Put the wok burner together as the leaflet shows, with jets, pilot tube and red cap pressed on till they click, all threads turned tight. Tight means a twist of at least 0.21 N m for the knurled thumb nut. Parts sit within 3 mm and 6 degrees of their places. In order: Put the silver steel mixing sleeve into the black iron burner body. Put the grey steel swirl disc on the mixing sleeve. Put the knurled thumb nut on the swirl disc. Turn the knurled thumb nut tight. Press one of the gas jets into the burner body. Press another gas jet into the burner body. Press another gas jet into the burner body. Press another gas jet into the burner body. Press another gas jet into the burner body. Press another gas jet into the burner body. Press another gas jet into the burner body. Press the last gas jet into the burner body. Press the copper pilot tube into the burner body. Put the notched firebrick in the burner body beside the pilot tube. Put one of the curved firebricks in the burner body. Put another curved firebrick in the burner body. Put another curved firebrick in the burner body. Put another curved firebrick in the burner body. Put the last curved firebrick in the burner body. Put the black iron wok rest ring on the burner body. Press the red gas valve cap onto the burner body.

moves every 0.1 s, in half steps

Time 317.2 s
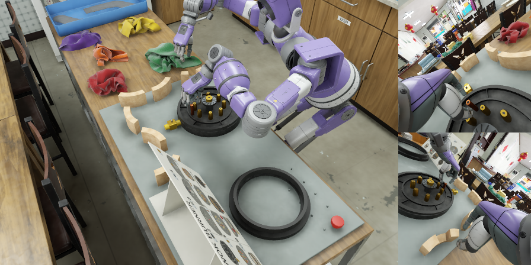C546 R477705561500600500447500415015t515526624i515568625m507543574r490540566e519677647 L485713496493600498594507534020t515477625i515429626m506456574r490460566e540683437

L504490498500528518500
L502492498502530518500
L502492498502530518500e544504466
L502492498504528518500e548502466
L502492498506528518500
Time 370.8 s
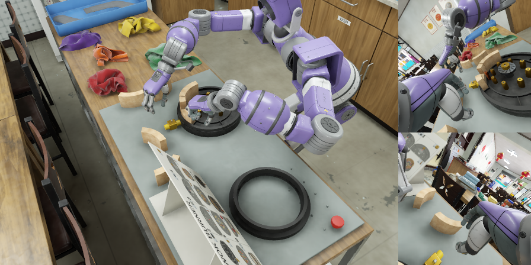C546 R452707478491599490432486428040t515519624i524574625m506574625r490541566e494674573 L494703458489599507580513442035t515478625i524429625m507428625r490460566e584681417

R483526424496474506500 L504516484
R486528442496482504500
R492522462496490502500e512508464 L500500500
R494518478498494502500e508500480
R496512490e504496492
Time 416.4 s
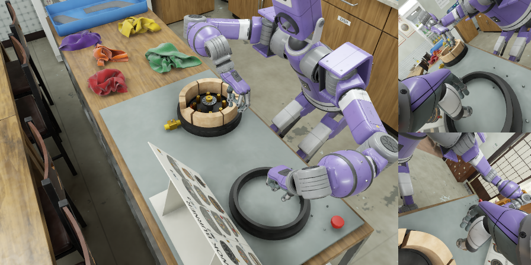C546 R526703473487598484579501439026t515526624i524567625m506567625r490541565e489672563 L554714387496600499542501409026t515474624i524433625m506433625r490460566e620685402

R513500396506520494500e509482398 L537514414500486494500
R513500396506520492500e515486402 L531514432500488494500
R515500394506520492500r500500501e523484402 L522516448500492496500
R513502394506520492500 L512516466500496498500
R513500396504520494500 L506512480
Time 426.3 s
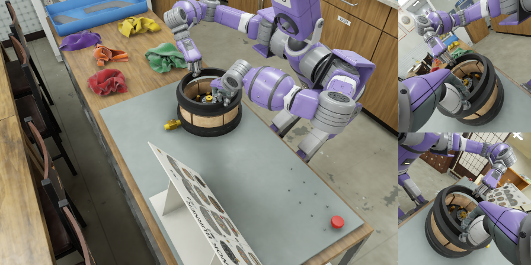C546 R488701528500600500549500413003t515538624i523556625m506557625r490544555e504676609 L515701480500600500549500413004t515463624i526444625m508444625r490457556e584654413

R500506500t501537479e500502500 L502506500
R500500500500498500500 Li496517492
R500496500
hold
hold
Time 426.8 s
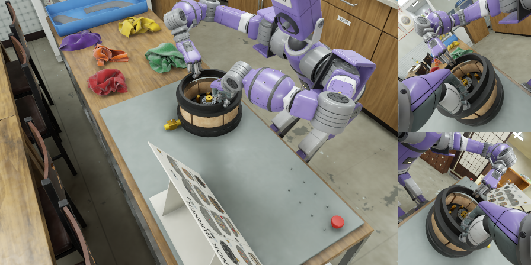C546 R487703528500600500550500413003t515538624i523556625m506557625r490544555e504676610 L515702480500600500549500413004t514462623i523443625m507444625r490457556e583654413

hold
hold
hold
R502496498 L502498498
R502500498 L502502498
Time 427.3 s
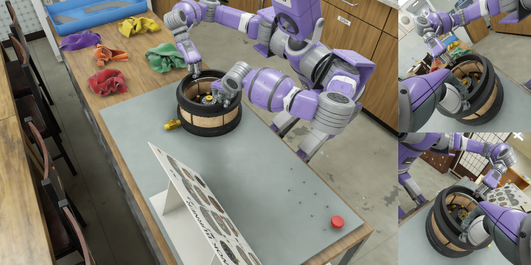C546 R487703528500600500550500413003t515538624i523556625m506557625r490544555e504676610 L515703480500600500549500413004t514462623i523443625m507444625r490457556e583655413

R500504498 L502506498
R500506498 L502506498
R502506498 L502506498
R502506500 L500506498
R500506500 L500508500
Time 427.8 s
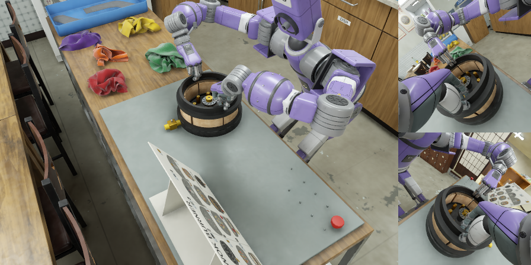C546 R488706528500600500550500413003t515538624i523556625m506557625r490544555e504677610 L515706480500600500549500413004t514462623i523443625m507444625r490457556e583656412

R500506500 L502508500
R502504498 L502506500
R502504498 L502506498
R500502500
R502494500 L502494500
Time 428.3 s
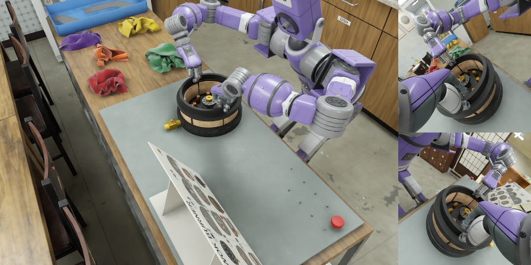C546 R487708528500600499550499413003t515538624i523556625m506557625r490544555e504678610 L515708480500600500549500413004t514462623i523443625m507444625r490457556e583657412

Rt500537480 L502494500500500500500
R500494500
hold
hold
Lt503465481i497517492m498522486
L500500500t502468483i497516493m498520488
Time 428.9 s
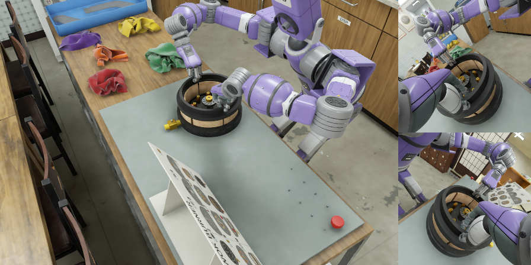C546 R487708528500600500550500413003t515538624i523556625m506557625r490544555e504678610 L515708480500600500549500413004t514462624i524444625m506444625r490457556e583657412

Lt500485494i499507497m499509495
L502500498t499500500i499499500m501500500
Lt500501500i500499500m501499500
Lt500501500i499498500m501499500
Lt500502500i500498500m501498500
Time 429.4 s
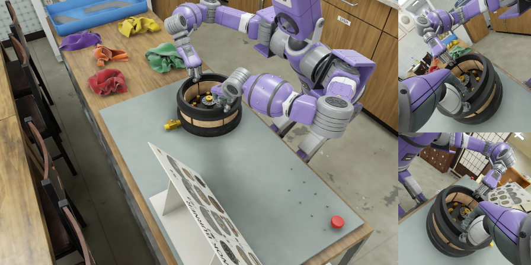C546 R487708528500600500550500413003t514538624i523556625m506557625r490544555e504678610 L515708480500600500549500413009t514465624i524441625m507441626r490457556e583657412

L502500500t500503500i500497500m501497500
L502492500t500507500i500492500m500492499r500502504
L500484502i500494500m499494499r500503506
L500486502i500497500r500502508
hold
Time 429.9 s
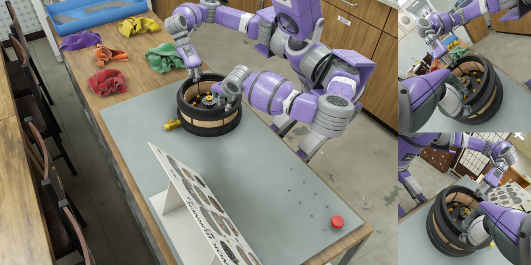C546 R487708528500600500550500413003t514538624i523556625m506557625r490544555e504678610 L515705480500600500549500413022t514471624i524434625m507434625r490460561e583657412

L502498500r500500504
Lt501500501
hold
L500500500r500500501
Lm500501500
L500500498
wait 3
Lt500502500i500497501m500501499
Lt500512502i499485503m499511491
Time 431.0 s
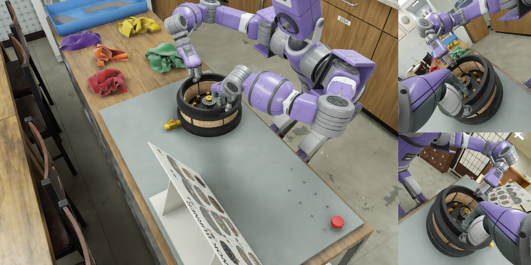C546 R487708528500600500550500413004t514538624i523556625m506556625r490544555e504678610 L515705479500600500549500413022t515472625i524434626m506435625r490460566e583657412

Lt500527501i497471501m499521473
Lt500535499i494466498m499519463
L502500500t500530497i494474496m500510462
Li494486496m501502475
hold
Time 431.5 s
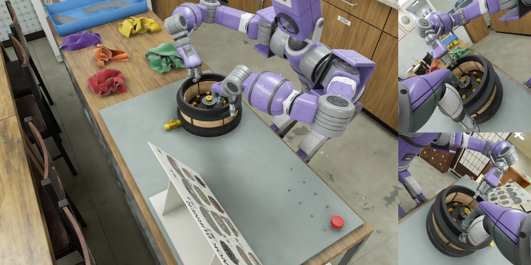C546 R487708528500600500550500413004t514538624i523556625m506556625r490544555e504678610 L515705479500600500549500413069t515510624i517396624m505456579r490460566e583657412

Lm501501495
hold
R502500500t499525489i498488495m500486493 L502496498t500492501i500504501
R502502500t500506498i500497499m500497499 L510482488500498500500t500486501i500509501
Rt500499500i500501500m500501500 L520470474500494500500t500485501i500512500
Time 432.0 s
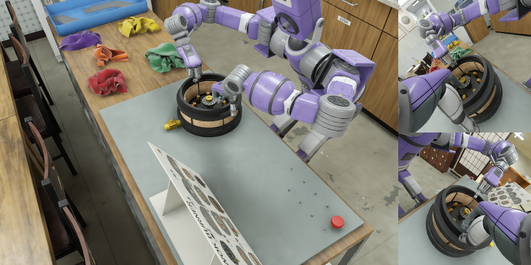C546 R487708528500600499550499413004t515537624i523556625m507557625r490544555e504678610 L516704479500600500550500413060t515505624i515403626m506457575r490460566e585656412

Rt500499500i500502500m499502500 L538468450500488500500t500487500
R500500502t500499500i500502500m499502500 L553474430500484500500t500487500
Rt500499500i500502500m499502500 L563480419500482500500t500493500i500505499
R500496500t500493500i500507500m500507500r500499503 L565486415500480500500t500494500i500506500
R500484500t500493500i500507500m500507500r500499505 L567490413500480498500i500506500
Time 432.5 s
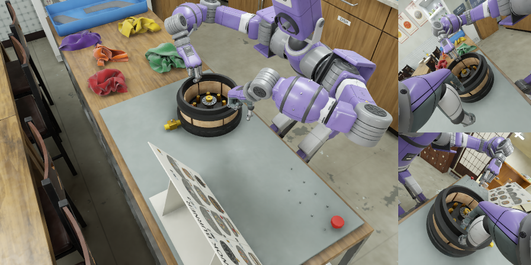C546 R488708528500600500550500414012t514533624i523560625m505561626r490543556e504678610 L531697460499600500562501422038t515489624i515414625m506457575r490460566e608660404

R500470500m501505500r500499505 L567494413500480498500i500505500e598546487
R500458500r500499505 L567496413500478498500t500494500i500507500m500500499e598546495
R500452500t501500500r500499505 L565498413498478498500t500501500i500501500e590536505
R500460500r500499504 L565498413498480500500t500494500i500507500e588530513
R500472498r500499503 L565498415500480500500t500502500i500499500
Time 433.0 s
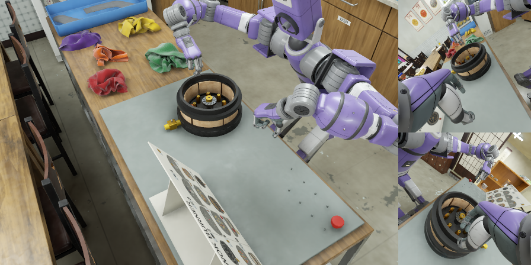C546 R487697528500600500550500413022t515528624i523566625m506566626r490541564e503675608 L549696436499600500577501436032t515485624i515421625m506457574r490460566e635671405

R500484498r500499502 L565500413500480498500m500500501
R500496500 L565502413500480498500
L565502413498480498500
L565502415498482498500
L567506413500488498500
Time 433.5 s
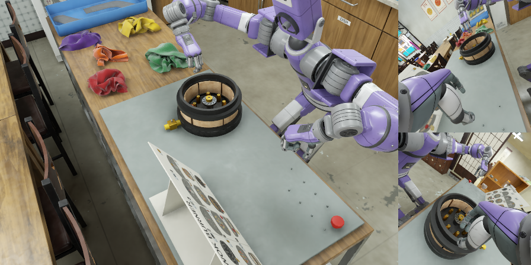C546 R488695528500600500550500414022t515528624i523566625m506566626r490540566e502674608 L568697413500600500587500451033t515486624i515420625m506457575r490460566e653678412

L565510413500494500500
L563516415
L563522417
L563530417498500498500e512510508
L561540419e508510504
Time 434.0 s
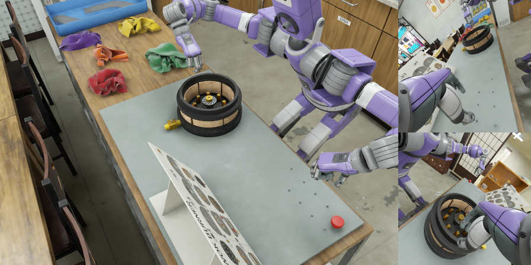C546 R488695528500600500550500414022t515528624i523566625m506566626r490540566e502675608 L586702390499600501589501454033t515486624i515420625m506457575r490460566e660681416

L555556426e508506504
Re502498500 L545566438e506506504
L528564460
L516556478
L508542490
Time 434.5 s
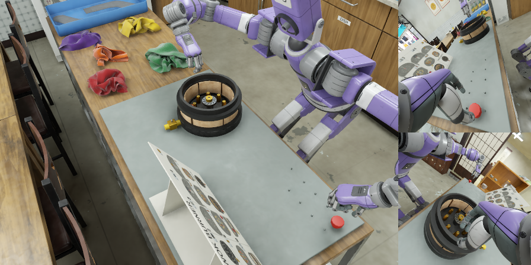C546 R488695528500600500550500414022t515528624i523566625m506566626r490540566e502675608 L597718376500600500589500454033t515486624i515420625m506457575r490460566e661682417

L502526496
L500516500
L500510500
hold
hold
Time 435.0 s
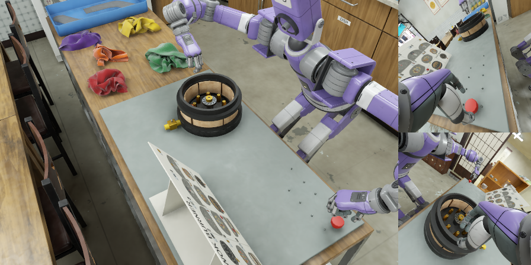C546 R488695528500600500550500414022t515528624i523566625m506566626r490540566e502675608 L597722375500600500589500454033t515486624i515420625m506457575r490460566e662683417

hold
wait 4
L496520498
L492540496500502500500t500497500i500503500
L494544498t500491500i500508500
L498538498t500488500i500512500
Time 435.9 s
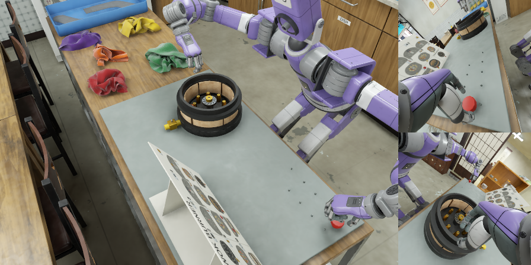C546 R488695528500600500550500414022t515528624i523566625m506566626r490540566e502675608 L596729375500600500588500453029t515484624i515423625m506457575r490460566e661682417

L500522500t500489500i500512500
Lt500498500i500503500m500500499
L500502500t501492498i501509498m500500498r500500498
Lt502483495i502517495m500500497r500500497
Lt502478494i503521494m500500497
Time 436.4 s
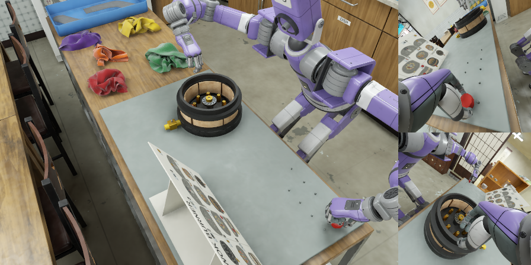C546 R488695528500600500550500414022t515528624i523566625m506566626r490540566e502675608 L596732375500600500588500453018t515476624i515431625m507457572r490460564e661683417

Li503520494m500500497r500500497
Lt502478494i503522493m500500497r500500497
Lm500500497
Lm500500497r500500497
hold
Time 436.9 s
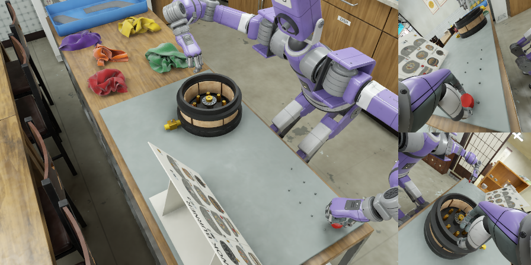C546 R488695528500600500550500414022t515528624i523566625m506566626r490540566e502675608 L596732375500600500588500453017t515476624i515431625m507456568r490460560e661683417

Lm500500497r500499497
hold
L500498500
L500480500m500499498r500499498
L500458500
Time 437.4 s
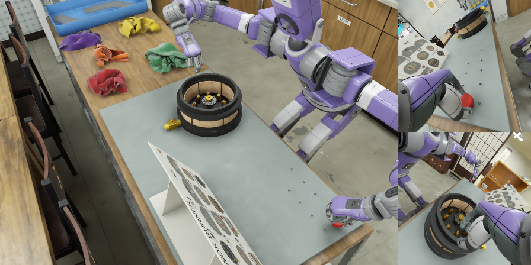C546 R488695528500600500550500414022t515528624i523566625m506566626r490540566e502675608 L596730375500600500588500453017t515476624i515431625m507456565r490459557e661682417

L496432504
L488412510
L476404522
L462408532
L448424546
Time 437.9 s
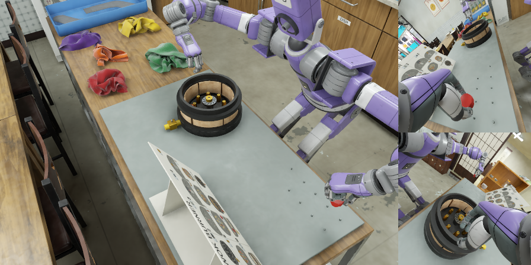C546 R488695528500600500550500414022t515528624i523566625m506566626r490540566e502675607 L590705380500600500588500453018t515476624i515431625m507455564r490458556e659680415

L434442557
L423462565
L421480567
L417492571
L417498571
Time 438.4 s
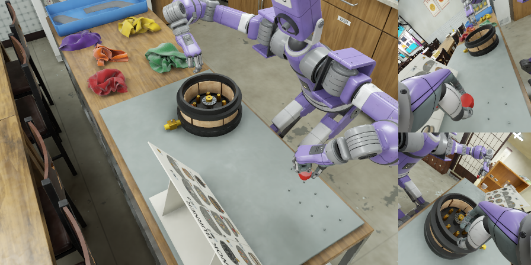C546 R488695528500600500550500414022t515528624i523566625m506566626r490540566e502675607 L568698398501600500588499453018t515476624i515431625m507455564r490458556e651678410

L417500571
Re498500500 L415500571e452480482
Re498500500 L415500573500506502500e442474482
L417500571500512502500e434476483
L419502569502514500500e422480483
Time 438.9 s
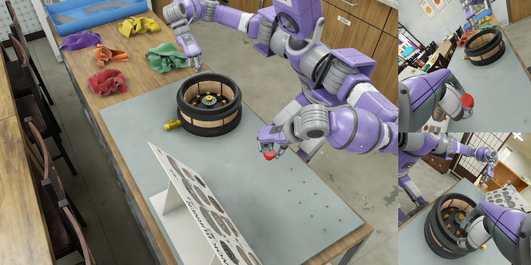C546 R488696528500600500550500414022t515528624i523566625m506566626r490540566e502675607 L545698418500600500585499448018t515476624i515431625m507455564r490458556e636673405

L417500571502516500500e416476487
L417498569500516502500e414474493
Re500494500 L417498571500516502500
L419500571500516502500
L419502569500518502500
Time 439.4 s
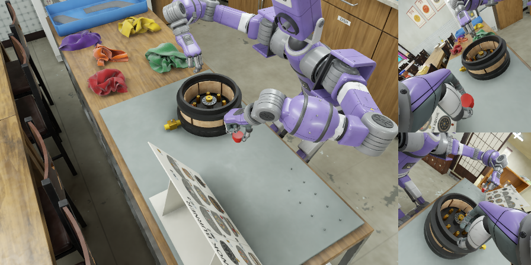C546 R488695528500600500550500414022t515528624i523566625m506566626r490540566e502674607 L524697435500600500577500437018t515476624i515431625m507455564r490458556e611666403

L415502571500518502500
L415500571500516502500e400482527
L417500573500516500500
L417498573500516500500
L417500571500516502500
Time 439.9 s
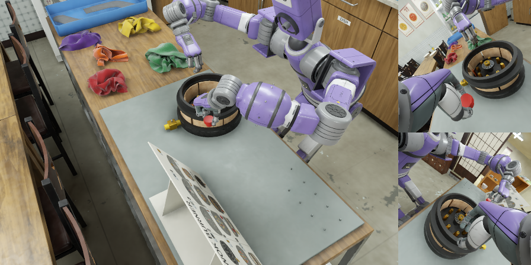C546 R488695528500600500550500414022t515528624i523566625m506566626r490540566e502674608 L499698456501600500565499424018t515476624i515431625m507455564r490458556e582663411

L417500571500516502500e410494557
L417502571500516502500e409494567
L417504571500516502500e407502577
L419514567500516502500e415512583
L419526567500518502500e419516595
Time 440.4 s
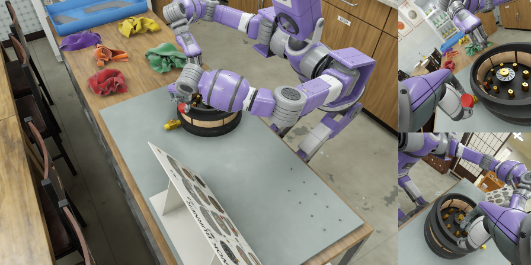C546 R488695528500600500550500414022t515528624i523566625m506566626r490540566e502674608 L478699474500600500553500415018t515476624i515431625m507455564r490458556e557663430

L427546561500516502500
L440562551500514502500
L462568532500512502500
L478562518500508500500
L490544506
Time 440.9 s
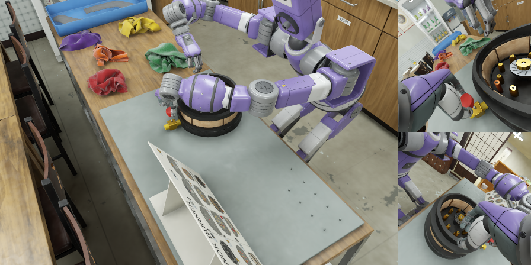C546 R488695528500600500550500414022t515528624i523566625m506566626r490540566e502674608 L464715486501600501542500409018t515476624i515431625m507455564r490458556e543673451

L498532502
L500520498
L500512498500500502500
hold
Lt501477493m500499499r500499500
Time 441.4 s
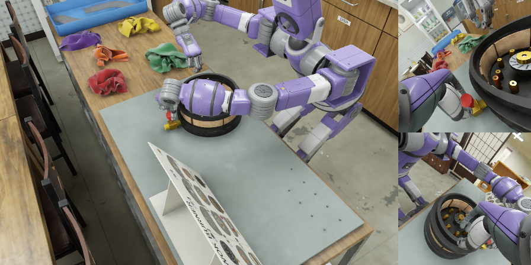C546 R488695528500600500550500414022t515528624i523566625m506566626r490540566e502674608 L464719485500600500542500409018t515476624i515431625m507455564r490458556e543676450

L500500500
hold
hold
hold
hold
L500502500498500498500
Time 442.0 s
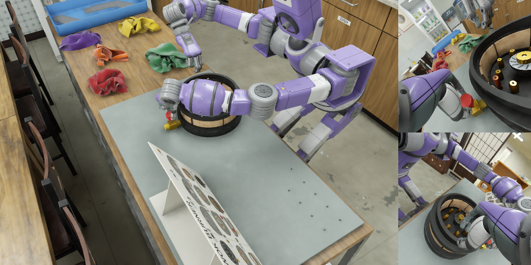C546 R488695528500600500550500414022t515528624i523566625m506566626r490540566e502674608 L464719485500600500542500409018t514476624i515431625m507454563r490457556e543676450

L500506500498500494500
L500508502498500492500
L500508502
L500508500
L500508500
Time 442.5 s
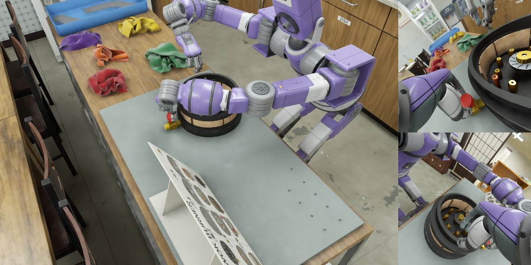C546 R488695528500600500550500414022t515528624i523566625m506566626r490540566e502674608 L464721486504600499542498409018t514476624i515431625m507454563r490457556e541676454

L500510500
L500510500t503478494
L500510500
L500508500
L500506500
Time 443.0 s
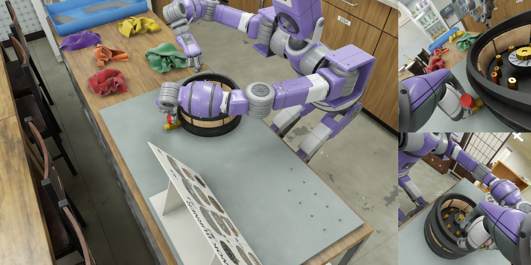C546 R488695528500600500550500414022t515528624i523566625m506566626r490540566e502674608 L464724486504600499542498409018t514476624i515431625m507454563r490457556e541678454

hold
hold
L500512500t504467488i505532488
L500520500t506461484i507538483
L500528500t506459483i506539482
L502534500
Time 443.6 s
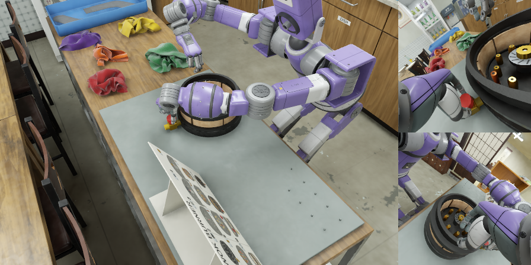C546 R488695528500600500550500414022t515528624i523566625m506566626r490540566e502674608 L464725486503600500542498409017t512476624i516432625m507454563r490457556e541678454

L500534498
hold
hold
L500516498
L500502498
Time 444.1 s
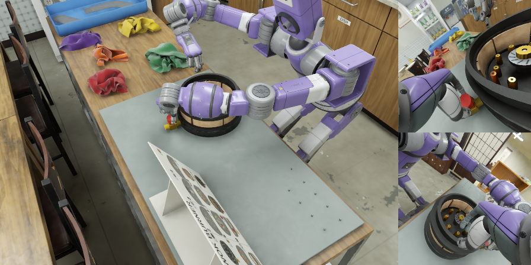C546 R488695528500600500550500414022t515528624i523566625m506566626r490540566e503674608 L464725486503600499542498409018t511476624i516432624m507454563r490457556e542679453

L500496498
L500494498
L500494498
Lt507461484i506536484
Lt507463485i506535485
Lt507464486i505534486
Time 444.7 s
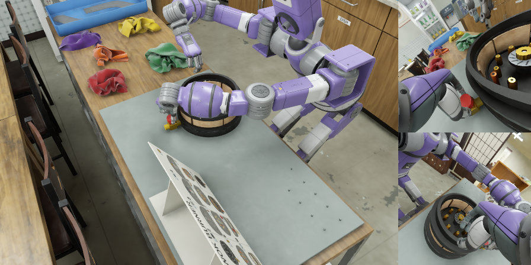C546 R488695528500600500550500414022t515528624i523566625m506566626r490540566e502674608 L464724486504600499542498409018t511476624i515432625m507454563r490457556e541678453

R500498500500502500500 Lt505473491i504526491
R494484506500508500500 Lt502490498i502509498
R488472514500514500500 Lt500501500i499500500
R478468526500522500500 Lt500501500i500499500
R468470536500530500500 Lt500502500i500499500
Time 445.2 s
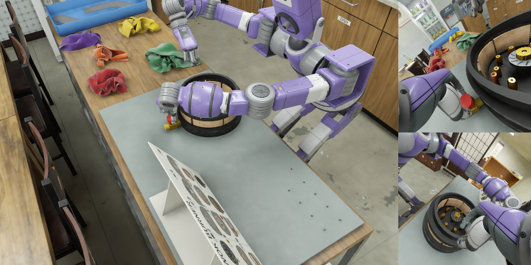C546 R484689532500600500538500407022t515528624i523566625m506566626r490540566e504673609 L464724486504600499542498409021t512478624i515429625m507454563r490457556e542678453

R462474542500536500500 L500498500500500500500t500502500i500499500
R460480542500536500500t500497500i500502500m500502500 L500496500t500506500i500496500m500501502r500501502
R460482542500536500500t500492500i500508500m500508500 L500480500t502508500i500491500m500501505r500501505
R460484544502536500500t500486500i500513500m500513500 L500462500500498500500t503505500m500500506r500501505e504472498
R460484546502534500500t500483500i500517500m500517500 L504446494500488500500i500496500m500500506r500501505
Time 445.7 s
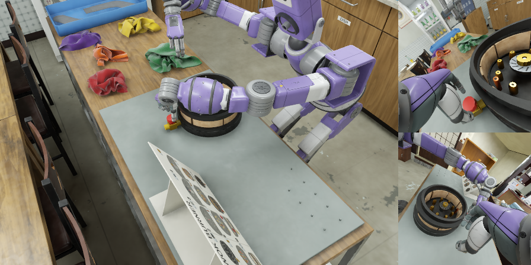C546 R472684544501600500504500400041t515519625i523575626m506575626r490540566e508673615 L464718485504600499544498410032t514485624i515420625m507455568r490458560e542675453

R458486544500534500500t500483500i500517500m500517500 L508438486500474500500i500501500m500500505r500501505
R458490542500536502500 L514442474500466502500t501499500i500503500m500501505r500501505
R460496544500536502500 L518452466500464502500t501503500i500498500
R470508534500526500500 L522462460502464500500t501509500i500492500
R478518524502516500500e508504506 L524466456502462500500t500511500i500489500e547462440
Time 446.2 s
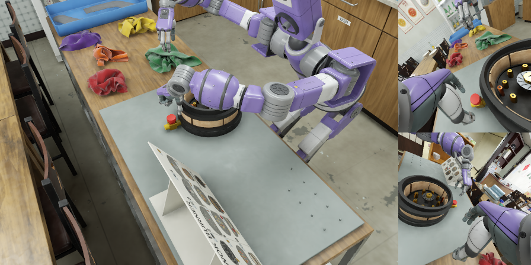C546 R462684554501600500475500403070t515505625i523589626m506589626r490540566e512673619 L469704477502600501570499429038t515489625i515417626m507456574r490459566e551665438

R488514512502508500500e508502506 L526474450500462502500
Re506498504 L528478450500462502500
L528480450500464500500
L528482448500464500500
L528484448500462500500
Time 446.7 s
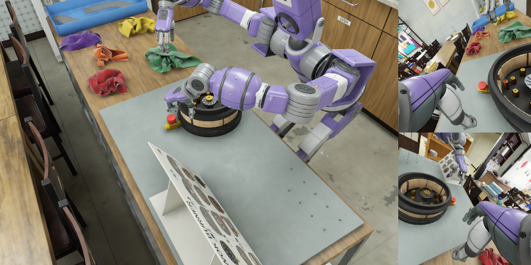C546 R461685555500600500473500404070t515504625i523589626m506589626r490540566e513673620 L477698463501600501591500458047t515496624i515411625m507456574r490459566e565656425

L530484446498462500500
L530488446498462500500e546468478
L528494448500464500500
L522508458500472500500
L516518470498482500500
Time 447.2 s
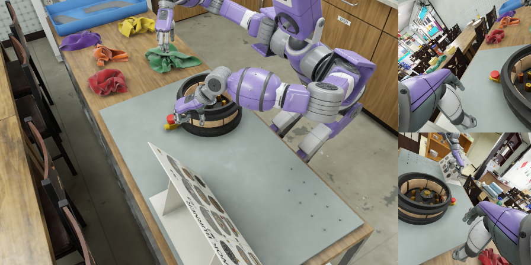C546 R461685555500600500473500404070t515504625i523589626m506589626r490540566e513673620 L484697450500600500599500488047t515496624i515411625m507456574r490459566e577650418

L508514484
L502504494500498500500
hold
L500500500
hold
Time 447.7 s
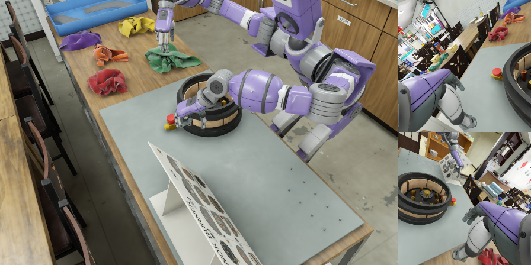C546 R461685555500600500473500404070t515504625i523589626m506589626r490540566e513673620 L485698449500600500600500491047t515496624i515411625m507456574r490459566e578650417

hold
hold
hold
hold
hold
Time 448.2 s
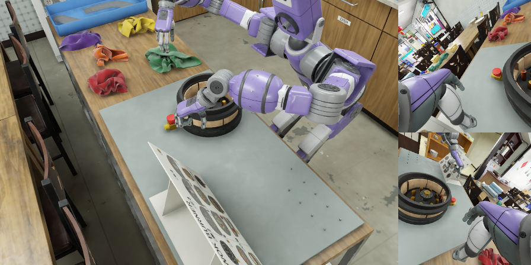C546 R461685555500600500473500404070t515504625i523589626m506589626r490540566e513673620 L485698449500600500600500491047t515496624i515411625m507456574r490459566e578650417

done
